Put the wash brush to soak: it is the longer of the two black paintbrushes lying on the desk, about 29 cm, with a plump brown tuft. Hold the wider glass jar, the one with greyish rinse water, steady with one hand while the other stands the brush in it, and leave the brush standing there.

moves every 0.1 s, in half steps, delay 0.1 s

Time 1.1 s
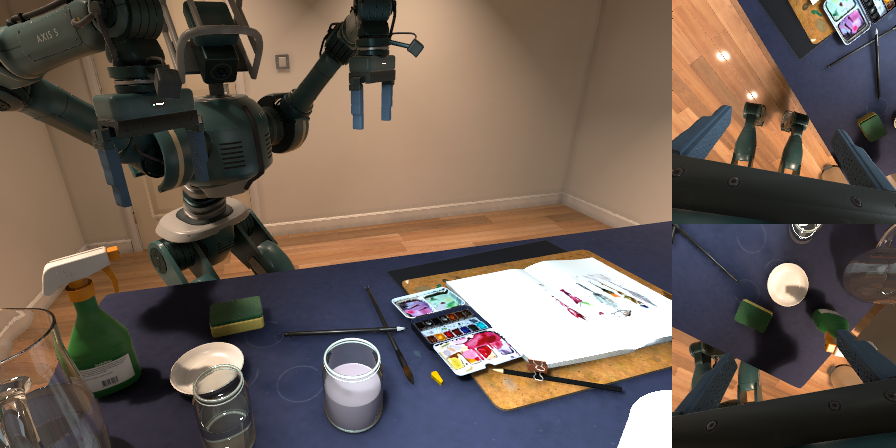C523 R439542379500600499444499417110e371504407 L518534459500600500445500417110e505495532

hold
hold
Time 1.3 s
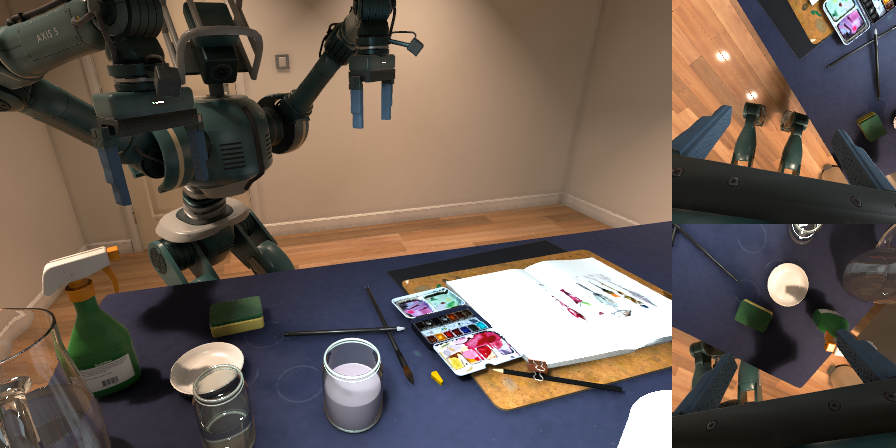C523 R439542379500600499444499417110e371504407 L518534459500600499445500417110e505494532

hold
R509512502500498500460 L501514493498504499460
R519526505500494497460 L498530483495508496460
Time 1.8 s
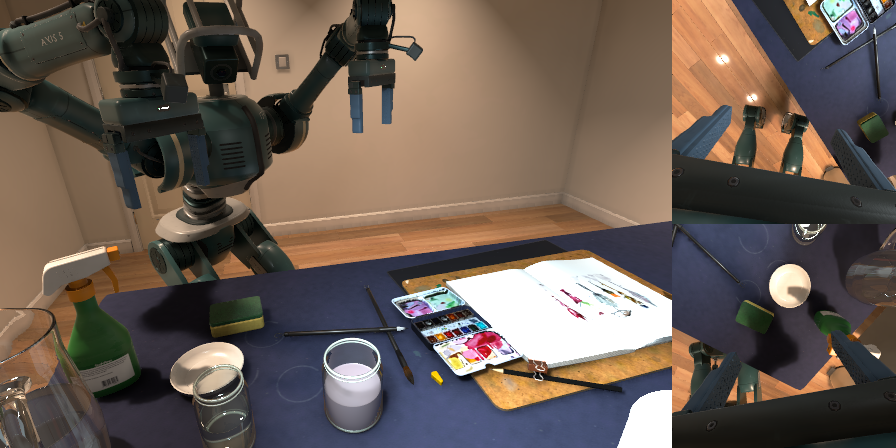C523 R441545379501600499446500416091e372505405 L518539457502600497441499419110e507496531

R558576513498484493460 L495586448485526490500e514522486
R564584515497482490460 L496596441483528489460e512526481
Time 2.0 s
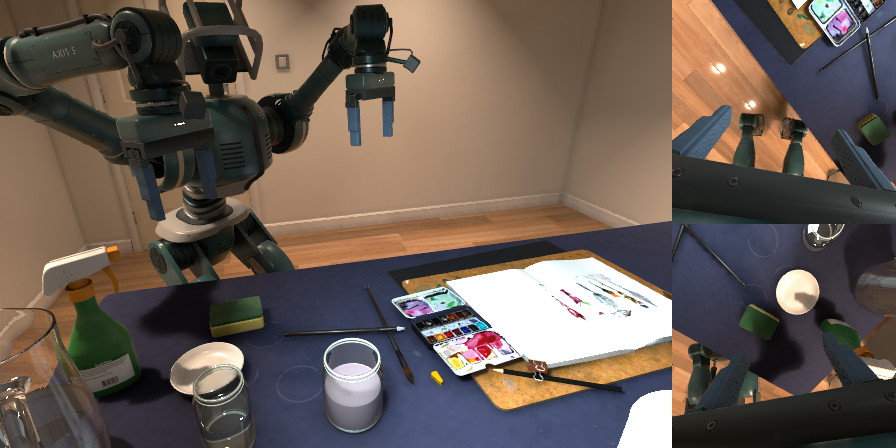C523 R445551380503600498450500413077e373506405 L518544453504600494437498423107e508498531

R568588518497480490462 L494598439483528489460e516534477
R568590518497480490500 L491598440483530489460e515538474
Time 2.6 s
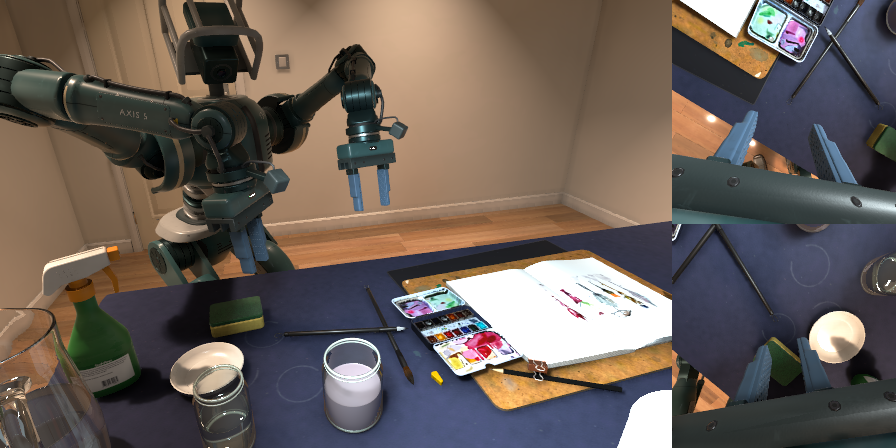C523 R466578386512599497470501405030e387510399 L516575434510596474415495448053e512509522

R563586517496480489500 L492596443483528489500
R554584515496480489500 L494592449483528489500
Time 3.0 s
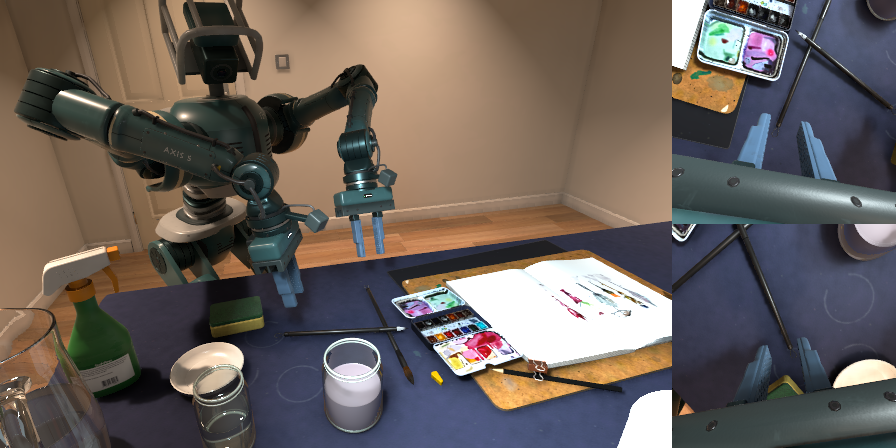C523 R480597389520598498484501401030e400515397 L514596422511591460405497467031e513521515

R516542502499484492500 L498546486489518494500e503524492
R504528501498490493500 L499528494494512495500e502512497
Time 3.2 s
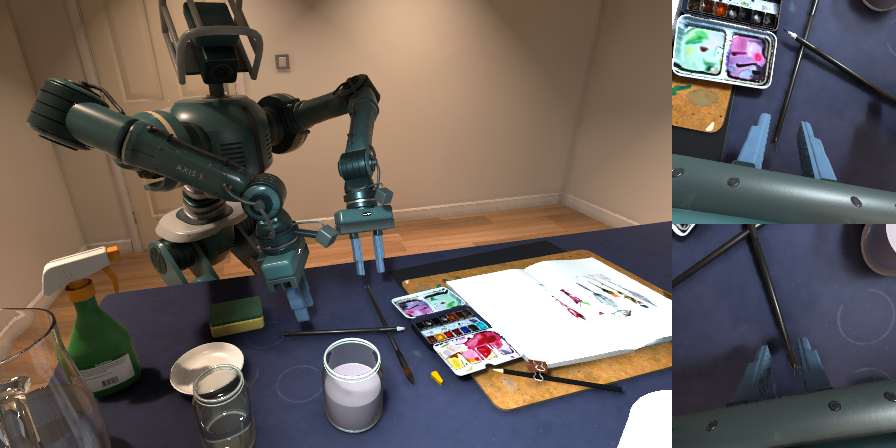C523 R483604390523597499492501400030e403519395 L514603419510588454403499476031e514526513

R500512500498494496500 L501512498e502504501
hold
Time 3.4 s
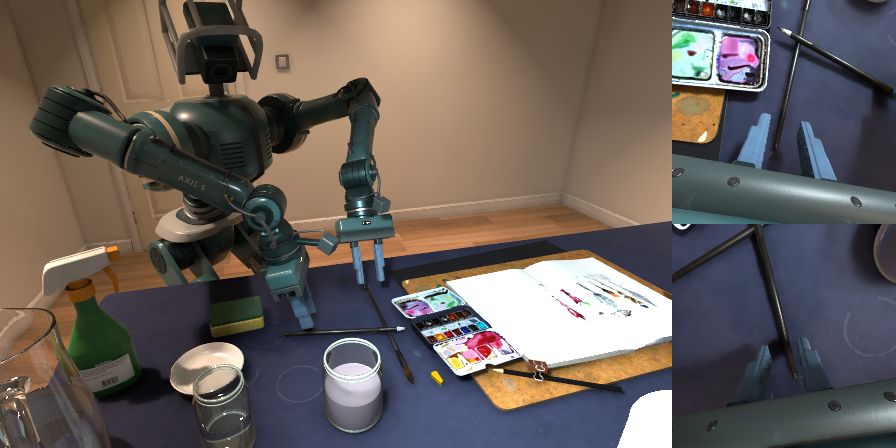C523 R484608390526597499497500400030e403521395 L514607418510587451402500481031e514528513

R500500500
hold
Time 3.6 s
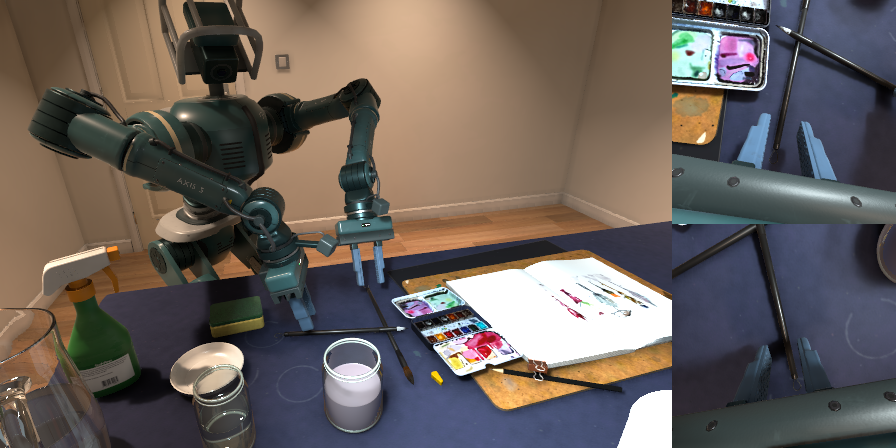C523 R484608390526597499497500400030e403521395 L514607418510587451402500481031e514528513

hold
R500504500 L500506500
R501506498 L500510497
R500508497 L500512497
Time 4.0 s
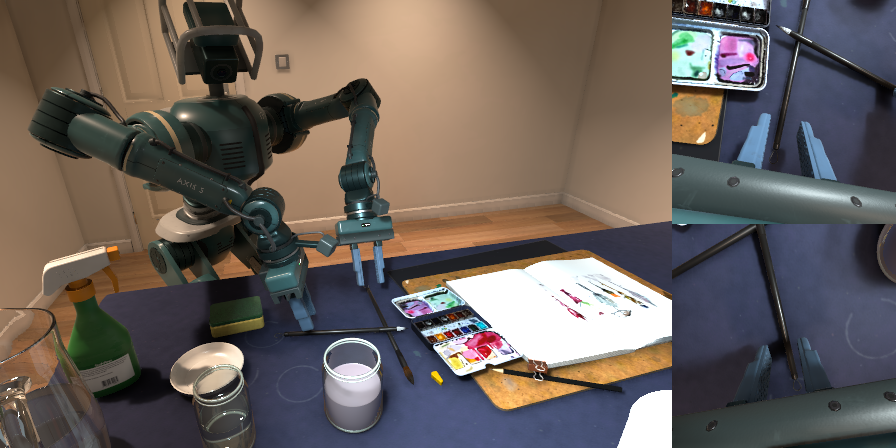C523 R484608390526597499497500400030e403521395 L514607418510587451402500481031e514528513

R500508497 L502512497
R498508499 L501512498
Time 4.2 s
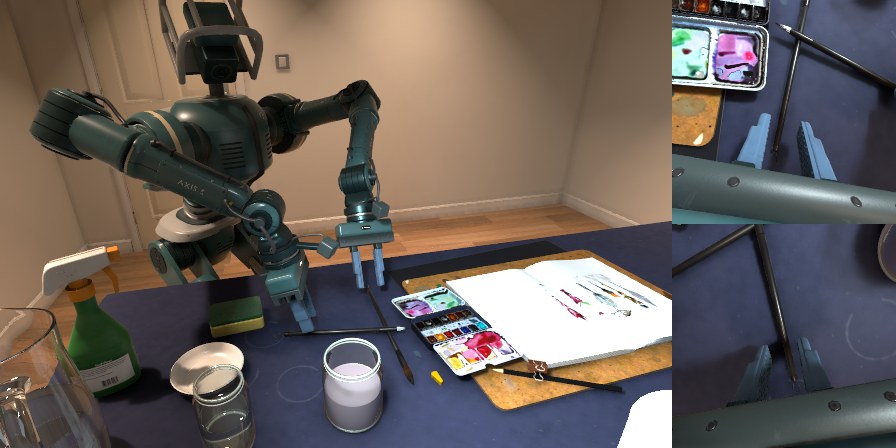C523 R484609390526597499497500400030e403521394 L514609418510587451402500481031e514529512

R500508500 L501512498
R500508500 L500510500
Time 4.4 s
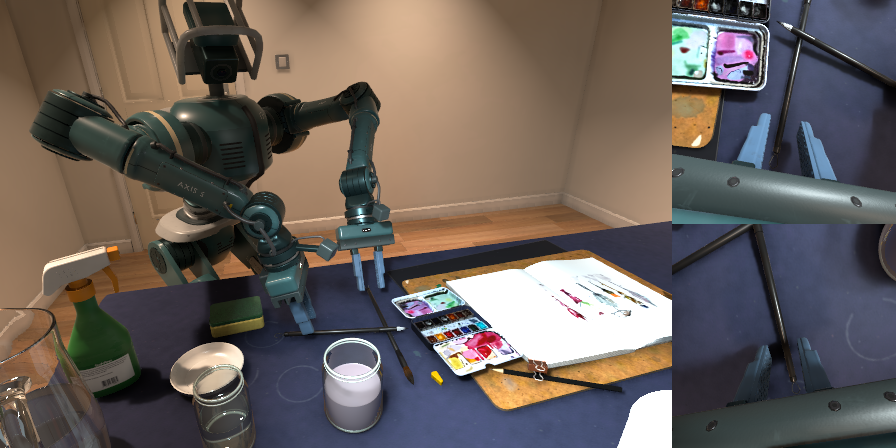C523 R484610390526597499497500400030e404522394 L514610418510587451402500481031e514531512

R500508497 L500512500
R500506497 L500512500
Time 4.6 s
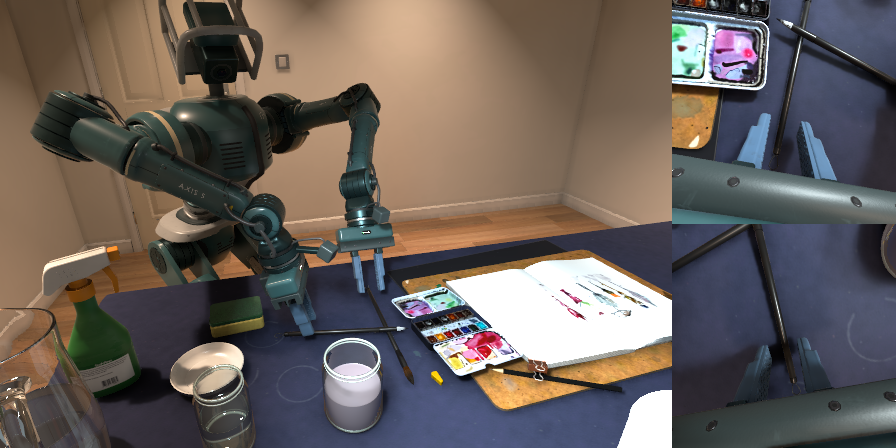C523 R484611390526597499497500400030e404522394 L514611418510587451402500481031e514531511

R500506500 L500512500
L500510500
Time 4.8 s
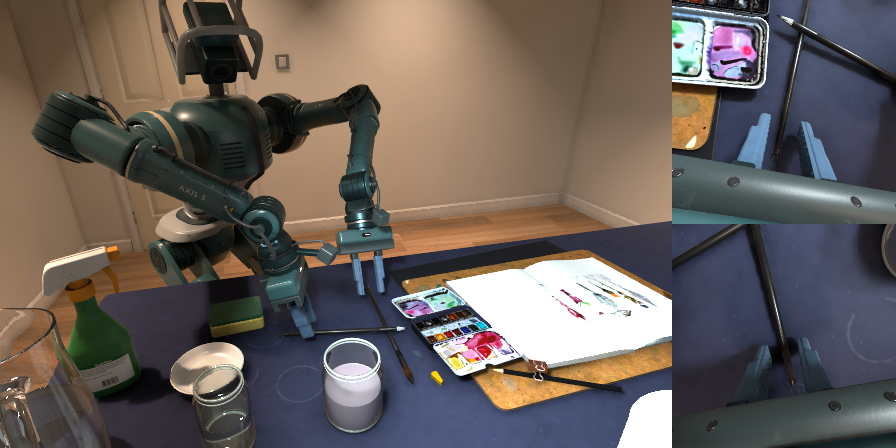C523 R484611390526597499497500400030e404522394 L514612418510587451402500481031e514532511

L500510500
L500508500
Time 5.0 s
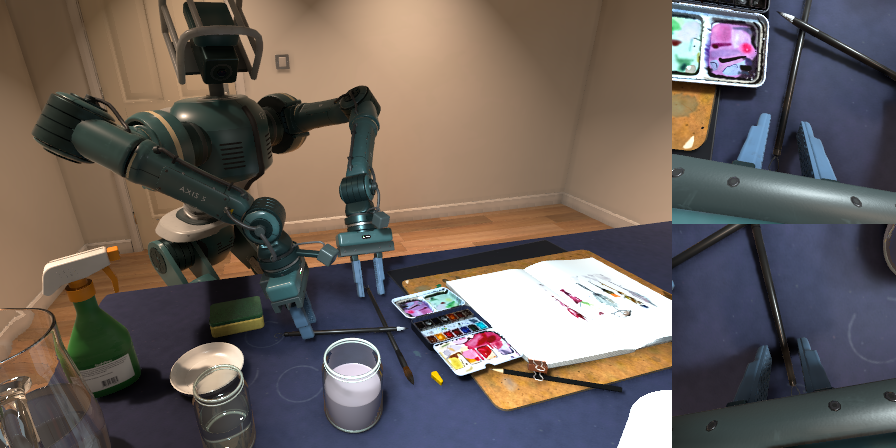C523 R484612390526597499497500400030e404522394 L514614418510587451402500481031e514532511

L500508500
L500510500
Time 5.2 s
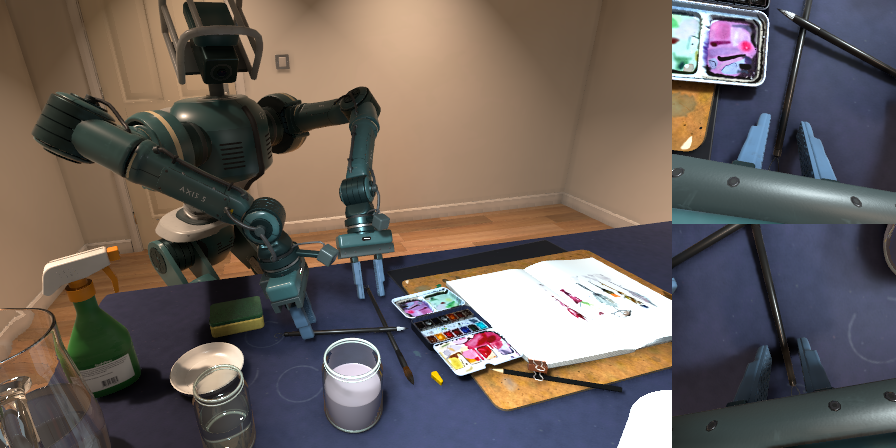C523 R484612390526597499497500400030e404522394 L514614418510587451402500481031e514533511

L500500500
hold
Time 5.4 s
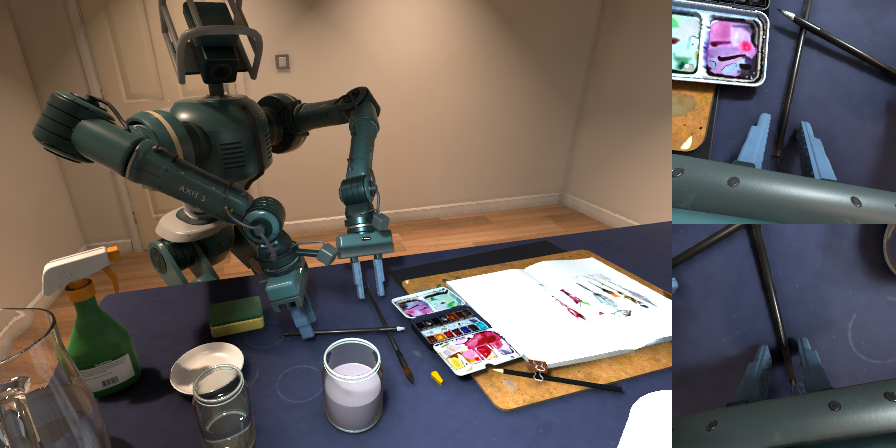C523 R484611390526597499497500400030e404522394 L514614418510587451402500481031e514533511

hold
hold
hold
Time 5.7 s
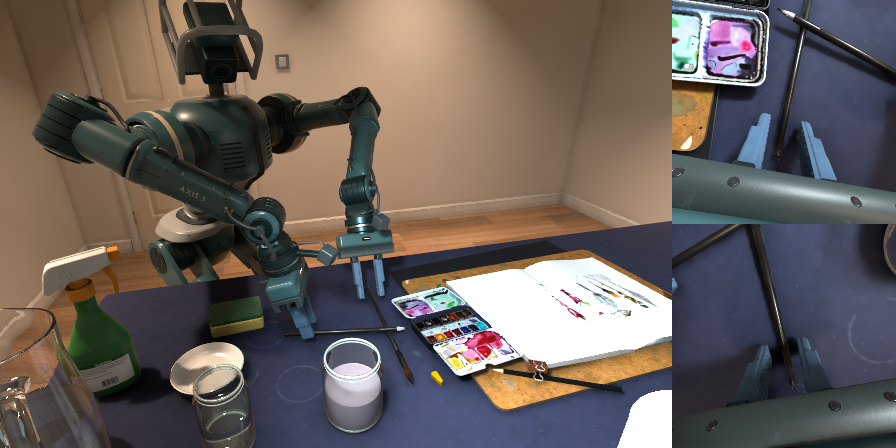C523 R484611390526597499497500400030e404522394 L514614418510587451402500481031e514533511

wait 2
L501500498499500502469
hold
L500500500
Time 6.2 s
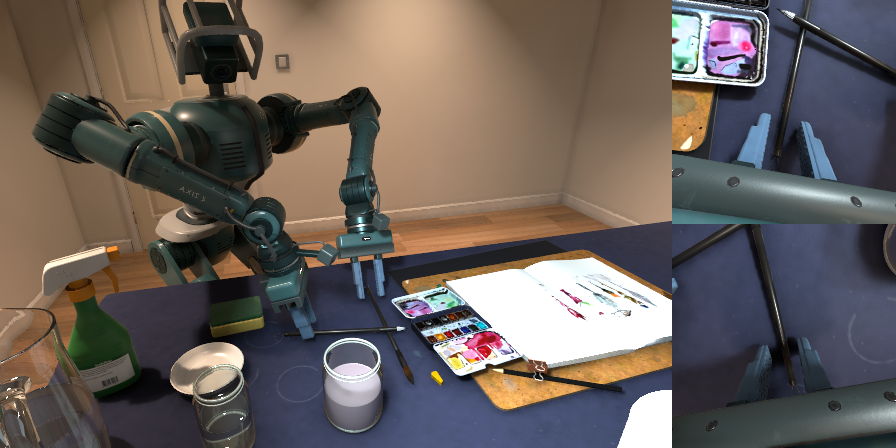C523 R484611390526597499497500400030e404522394 L514614418510587451402500481031e514533511

hold
hold
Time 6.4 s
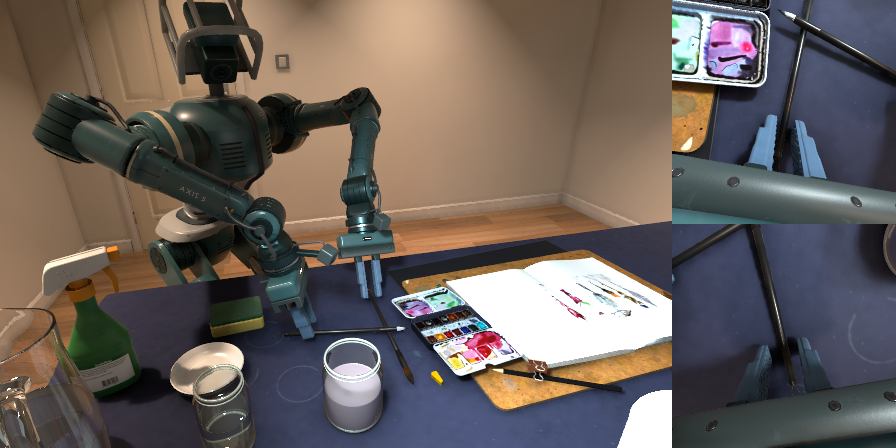C523 R484611390526597499497500400030e404522394 L514614418509587451402500481013e514533511

hold
hold
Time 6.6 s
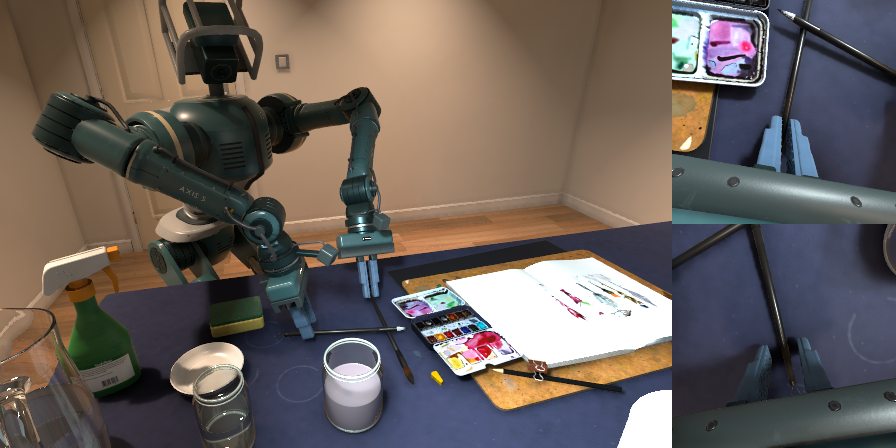C523 R484611390526597499497500400030e404522394 L514614418509587451402500481007e514533511

hold
R500502500
R500508500
R500512500
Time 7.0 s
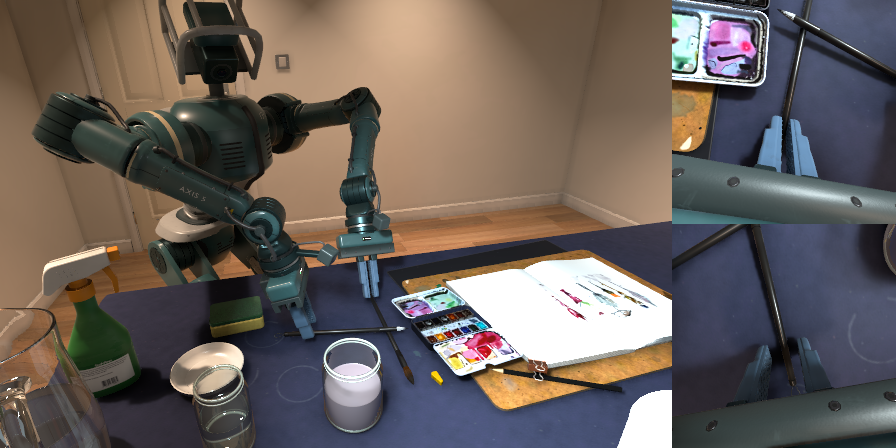C523 R484612390526597499497500400030e404522394 L514614418509587451402500481007e514533511

R500512500
R500510500
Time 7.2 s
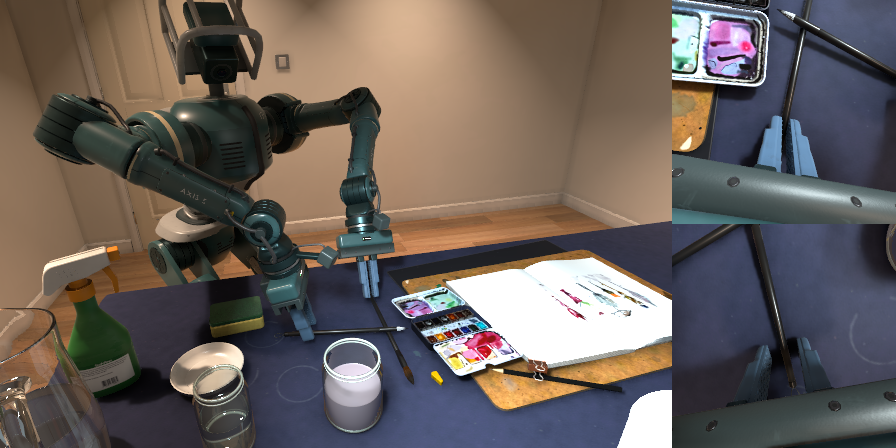C523 R484613390526597499497500400030e405523394 L514614418509587451402500481007e514533511

R500510500
R500510500
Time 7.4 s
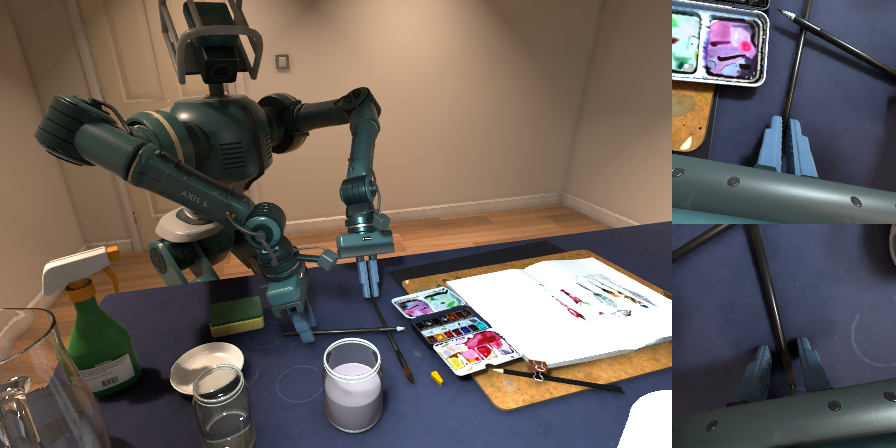C523 R484614390526597499497500400030e405524394 L514614418509587451402500481007e514533511

R500510500
R500500500
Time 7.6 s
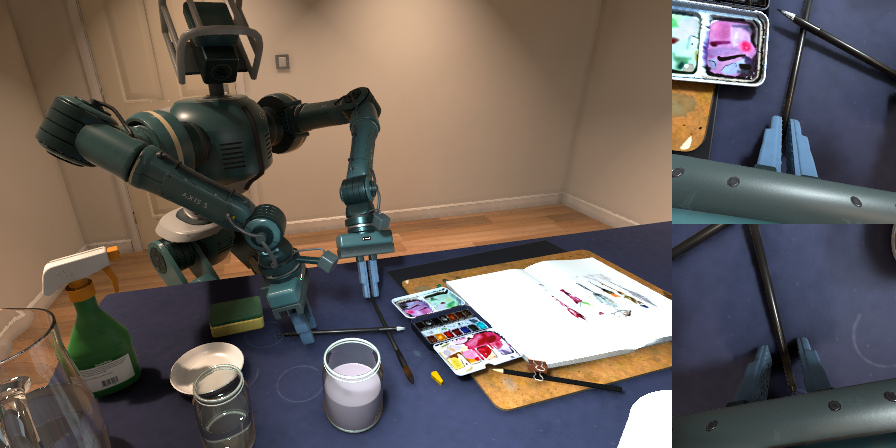C523 R484615390526597499497500400030e405524394 L514614418509587451402500481007e514533511

hold
hold
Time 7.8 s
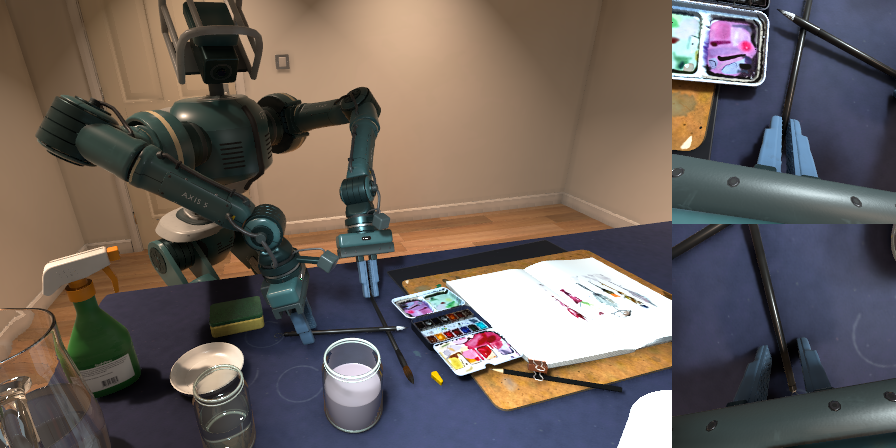C523 R484615390526597499497500400030e405524394 L514614418509587451402500481007e514533511

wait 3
R500498500
R500496500500500500470
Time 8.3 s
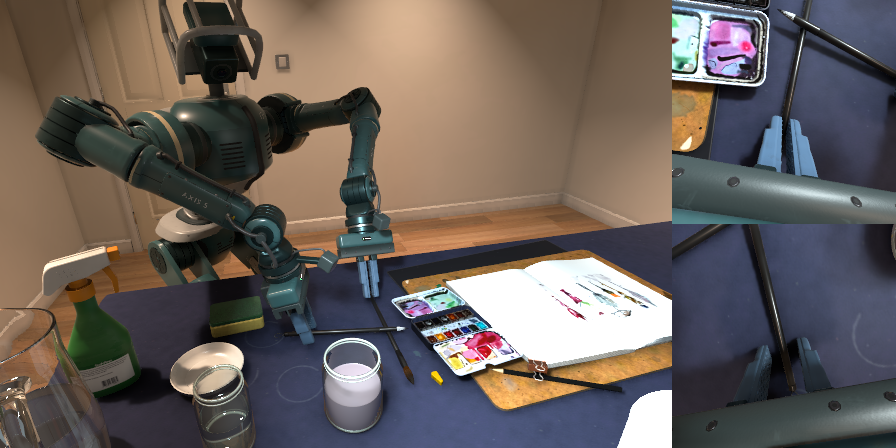C523 R484614390526597499497500400030e405524394 L514614418509587451402500481007e514533511

R500496500
hold
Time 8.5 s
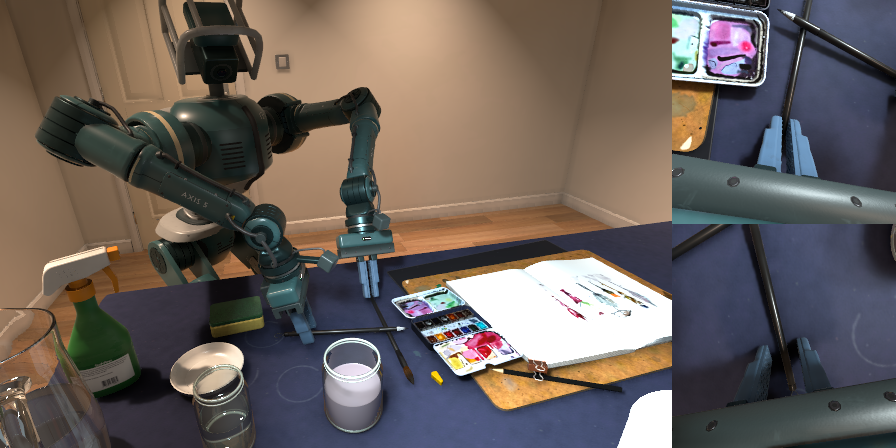C523 R484614390526597499497500400026e405523394 L514614418509587451402500481007e514533511

hold
hold
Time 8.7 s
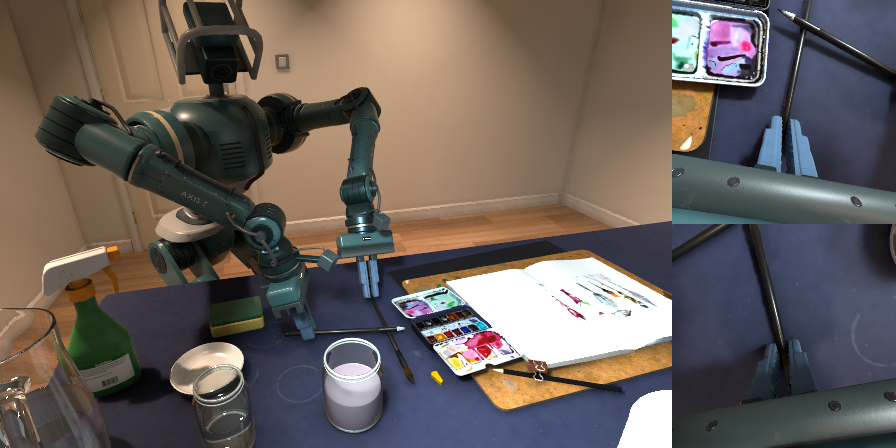C523 R484614390526597499497500400008e405523394 L514614418509587451402500481007e514533511

hold
hold
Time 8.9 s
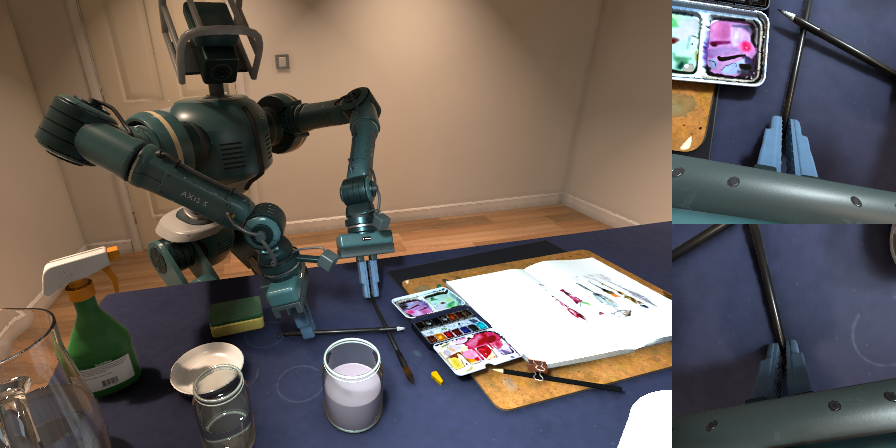C523 R484614390526597499497500400008e405523394 L514614418509587451402500481007e514533511

R490498500
R479496501
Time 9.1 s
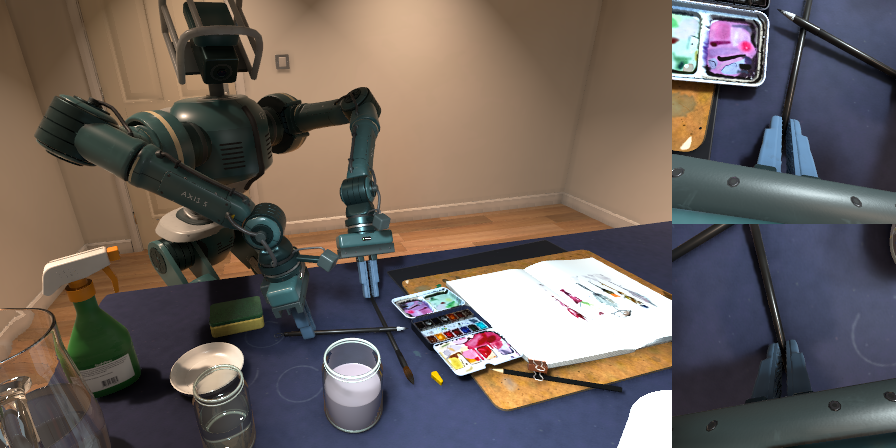C523 R483614390526597499497500400007e404523394 L514614418509587451402500481007e514533511

R468496502
R460498502
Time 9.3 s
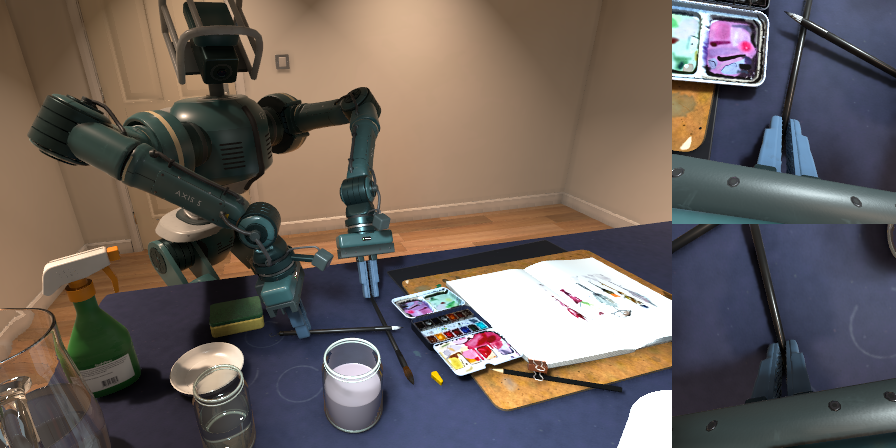C523 R481613390526597499497500400007e403523394 L514614418509587451402500481007e514533511

R463502501500500503500
R470502502501500506500
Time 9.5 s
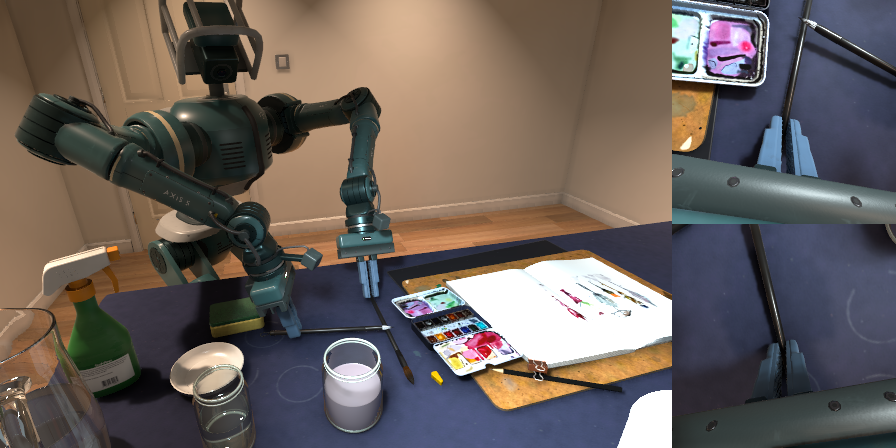C523 R476613390526597499497500400007e397523393 L514614418509587451402500481007e515533511

R482504501501500506500
R493504499499500504517
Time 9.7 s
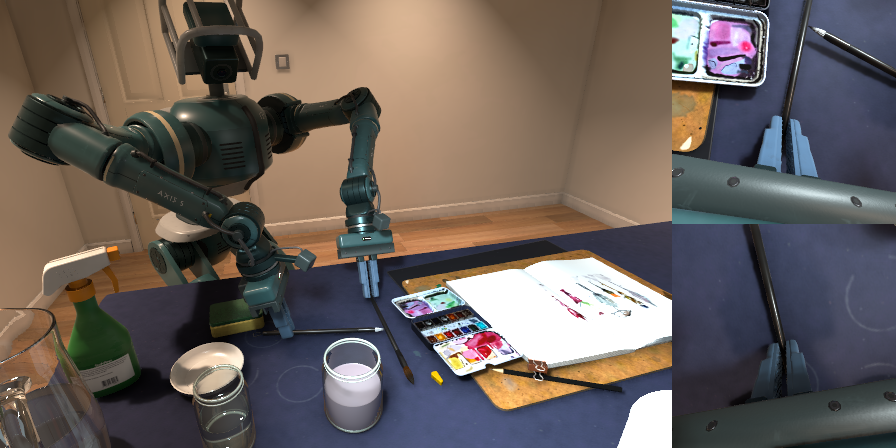C523 R474614390524597500497500400007e397523393 L514614418509587451402500481007e514533511

hold
hold
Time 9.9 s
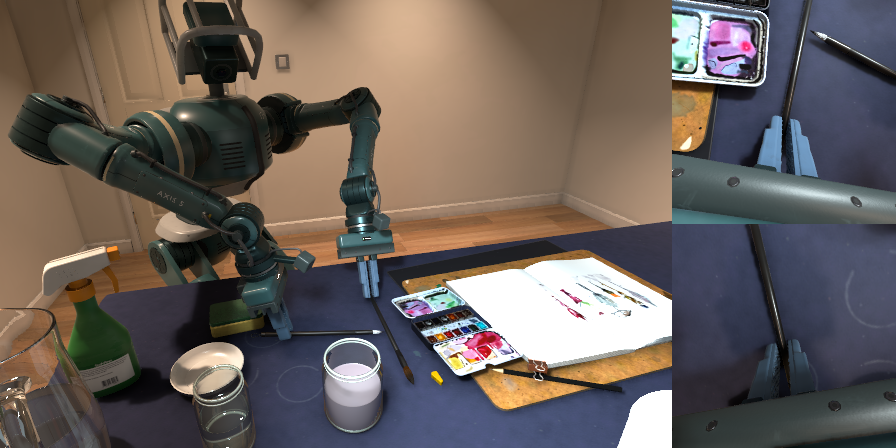C523 R473614390523597499497500400016e397522393 L514614418509587451402500481007e514533511

R500500500502500501500
hold
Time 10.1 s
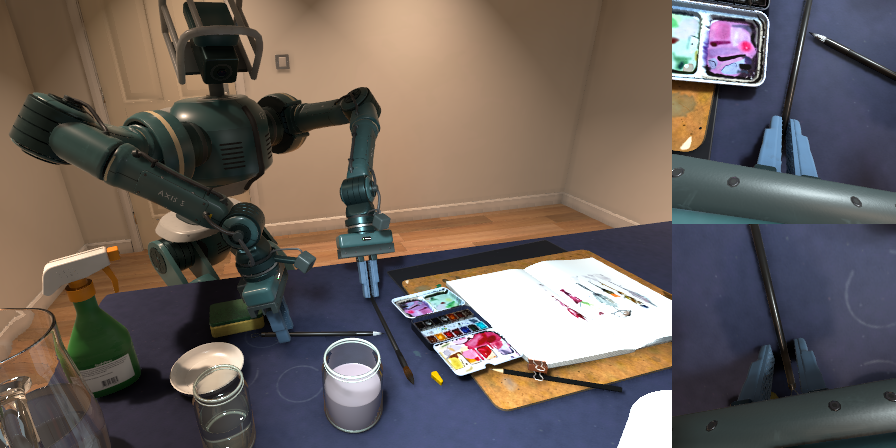C523 R473614390522597499497500400024e397522393 L514614418509587451402500481007e514533511

hold
hold
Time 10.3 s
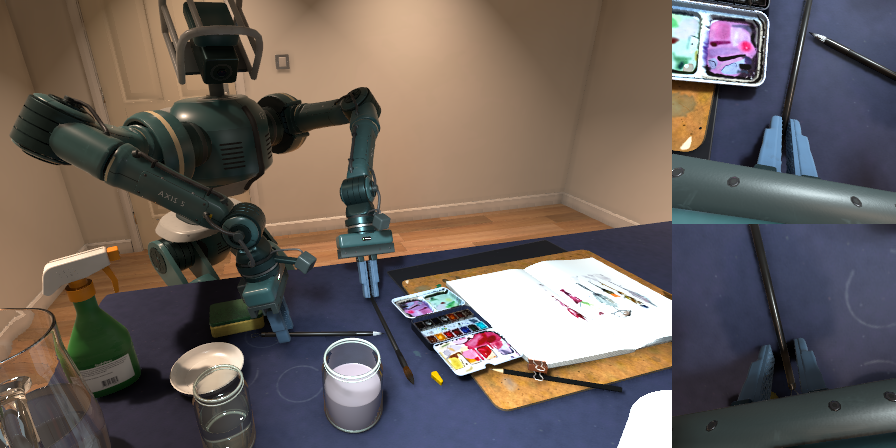C523 R473614390522598500497500400024e397522393 L514614418509587451402500481007e514533511

R503488500500502497500 L500488500
R504474498498504493500 L500476500
R506456489496508489500 L501456498501502496500
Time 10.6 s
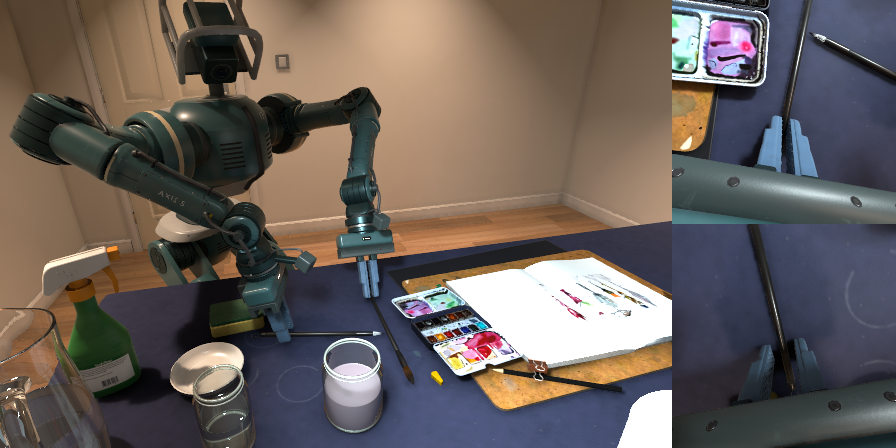C523 R473613390523597500497500400024e397522393 L514614418509587451402500481007e515533511

R509444479497510485540 L501440496502506491500
R517434462496514479540 L502428491501510486500e488456503
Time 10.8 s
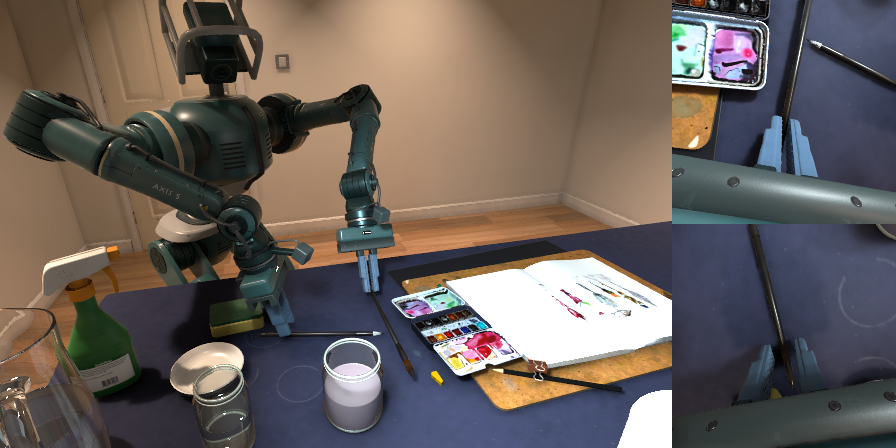C523 R474609389526596497494499400024e394521394 L514609418510587451402501481007e515531512

R524430447494516475540 L503422490500514480500
R529432431493518474540 L503424487501518473500
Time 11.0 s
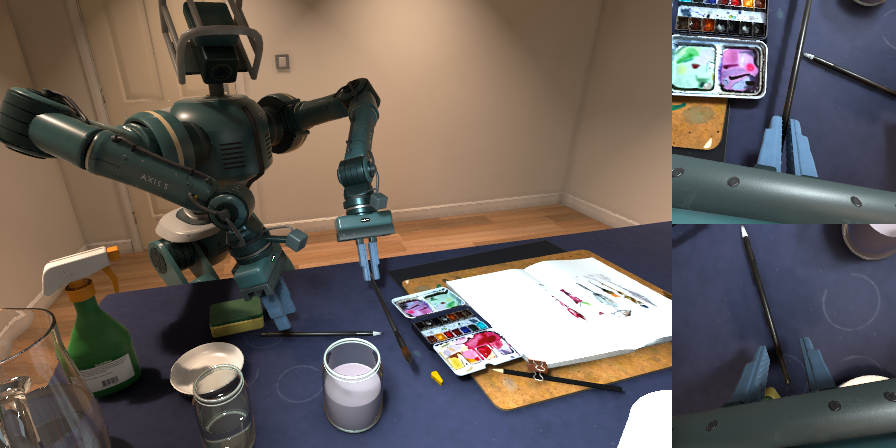C523 R476602386533594495489499401039e389520394 L515602417512586451401506485007e514526513

R531438422493518474540 L505426484502520468500
R533442416493518474540 L505426481502520468500
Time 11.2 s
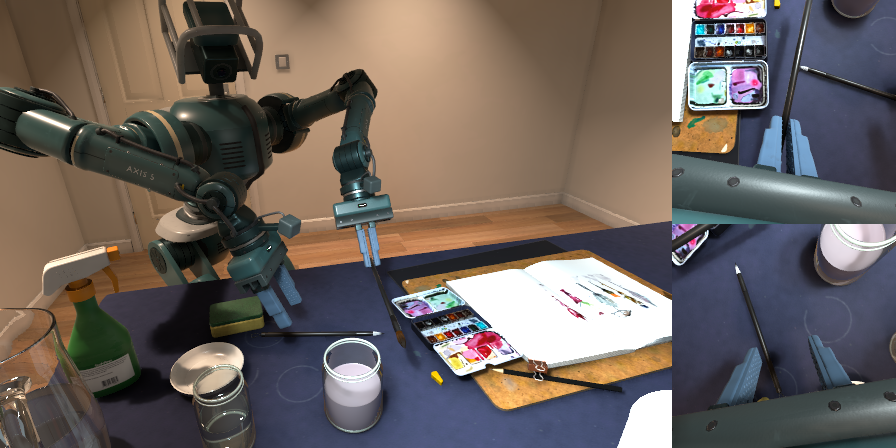C523 R480593377544589489481497402062e385520395 L515592415519585451402518493007e510519512

R532446418493518474540 L505428481502520468500e469460494
R531460428494518475535 L504432482502520466500
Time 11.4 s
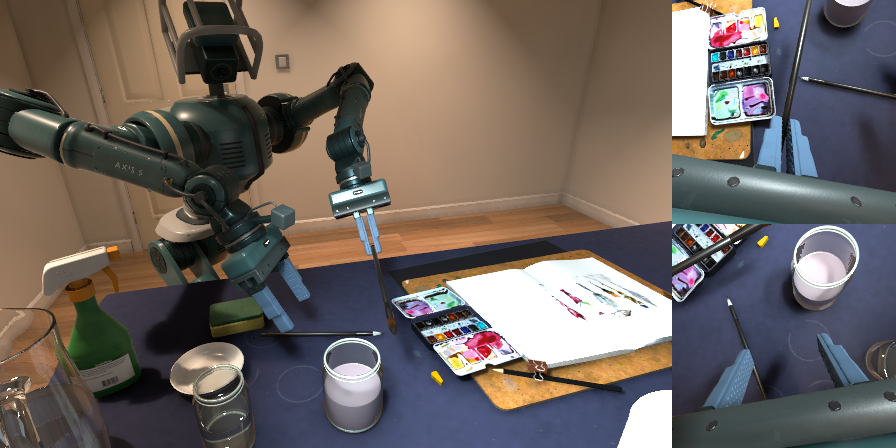C523 R482588370550586485476497403075e385520394 L515586414524583450404527499007e509518512

R529478441494518475500 L504434482502520466500
R526500457493516479500 L505436484502520468500
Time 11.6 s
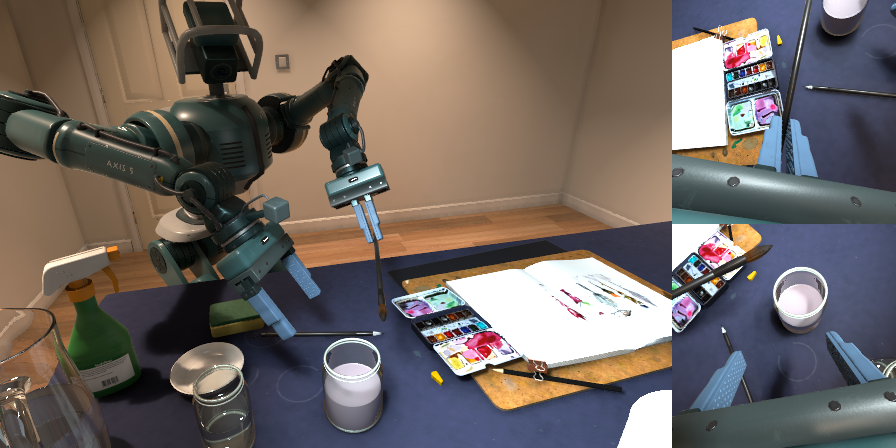C523 R486584362556580480470498405093e385521394 L516578412530580449408538506007e506513511

R521514473495512483500 L506438482502520468500
R514518486497508488500 L502442481502520468500
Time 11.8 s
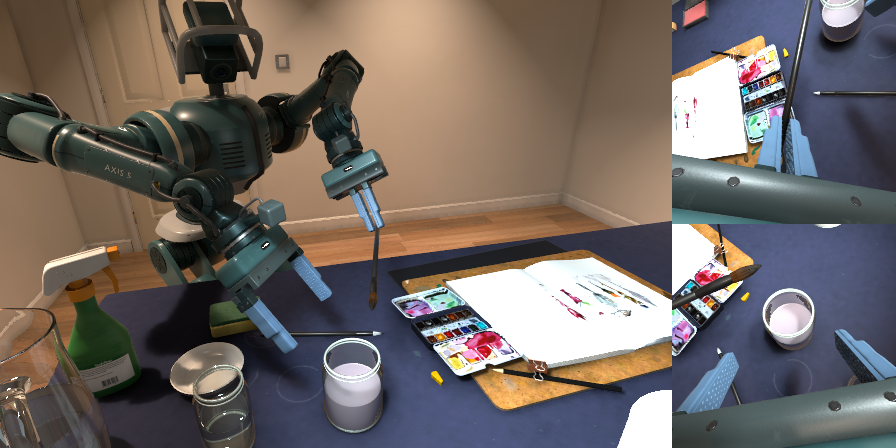C523 R488583357561575475464499407110e387521394 L516571410536577447414549513007e503511511

R508518493496506492500 L502444481502520468500e474476497
R504510498 L504444482502520468500e473476499
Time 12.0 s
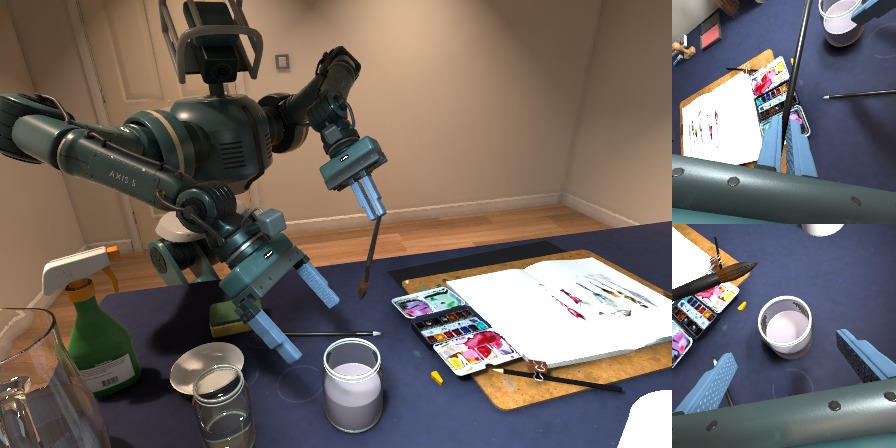C523 R490585356564572473461500408110e388522394 L517565408541573445421558520007e501508511

L504446482500522467500e480482500
R501498498501500498500 L502450481500522467500e494494501
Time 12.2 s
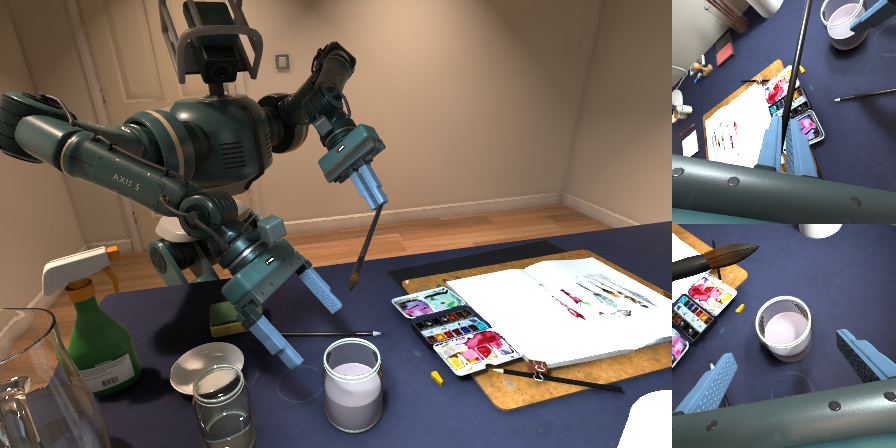C523 R491586355564571471460499409110e389522394 L517558406546568442433569528007e497505511

L502454481502520468500e498498499
R500500500 L504456482502520468500
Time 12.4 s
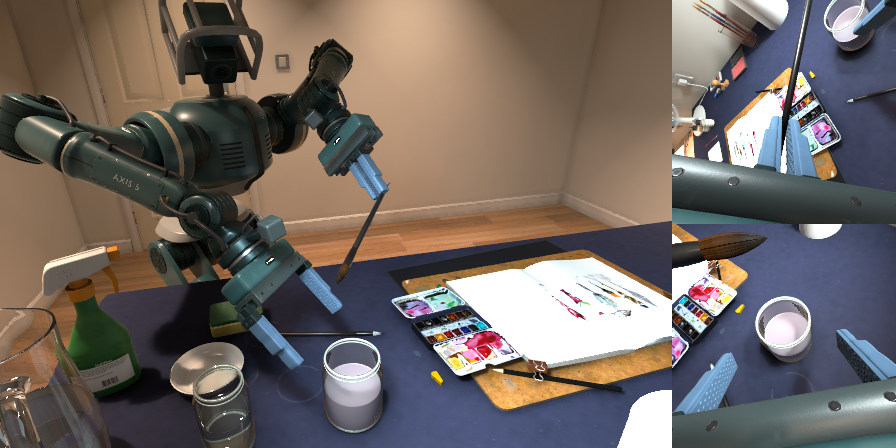C523 R491586355565570471460500409110e389522394 L517552404549562439444576533007e497505511

L500458480500520467500
L502460481500520467500
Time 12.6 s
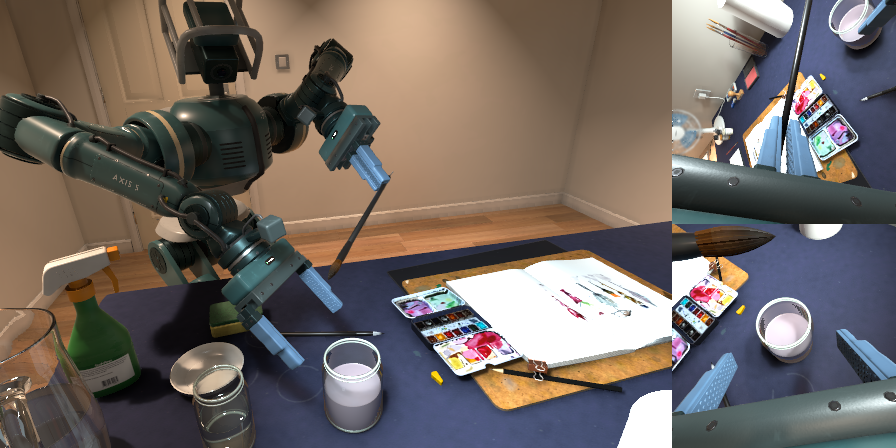C523 R491586355565570471460500409110e389522394 L518548402551557436456582538007e496504511

L500462480502520468500
L499466482502520468500e500502500
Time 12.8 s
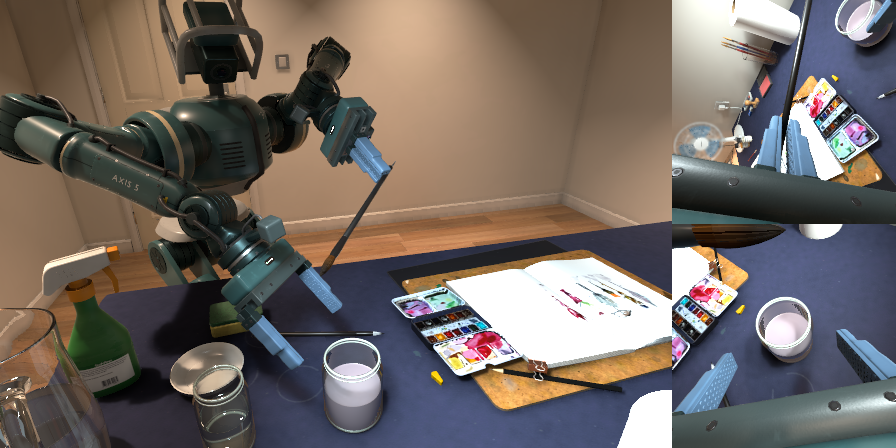C523 R491586355565570471460500409110e389522394 L518544400553553433466585540007e495503511

L499468482502522468500e506504502
L501470483502522468500e502500501
